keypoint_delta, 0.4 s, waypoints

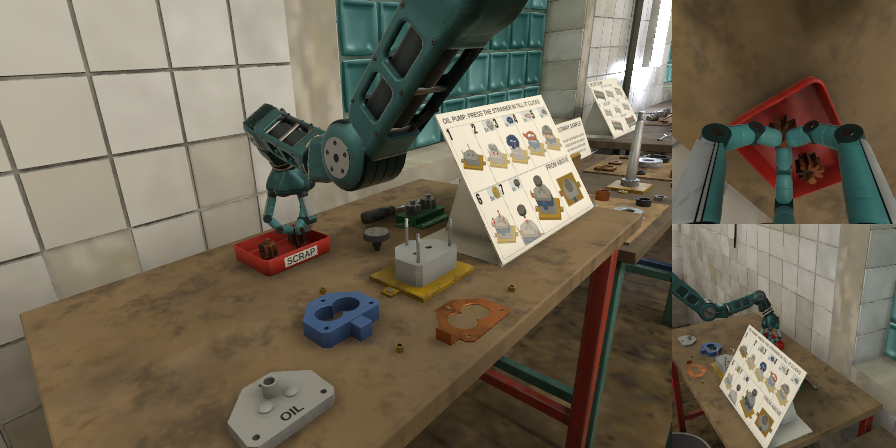R -108 307 813, 0 100 -1, -32 -1 -95, 7, tips 0 -12 136, 10 6 136, -11 6 136. Base. Camera 346, -3 34 94, 100 8 0

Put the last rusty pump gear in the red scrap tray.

R500503500498500494502500507t500505497i493495494m507495494 B500500500
